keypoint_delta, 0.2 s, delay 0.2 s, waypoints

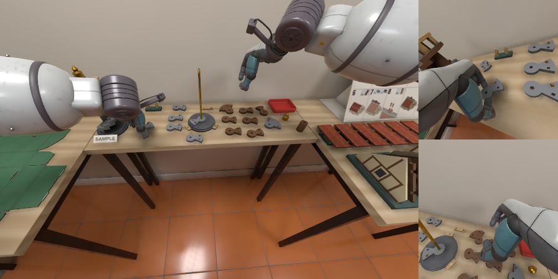R 124 267 541, -31 95 3, 8 -1 100, 27, tips 25 25 133, 25 91 135, 9 55 93. L -276 409 425, -1 100 3, 63 3 -77, 18, tips 23 -32 133, 25 -84 135, 9 -56 79. Base. Camera 431, 0 73 68, 100 0 0

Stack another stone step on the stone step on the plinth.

R500500500499500495500500504t500500500i500501500m500500500 L509501502492499511505500482t501493498i501507498m500500500
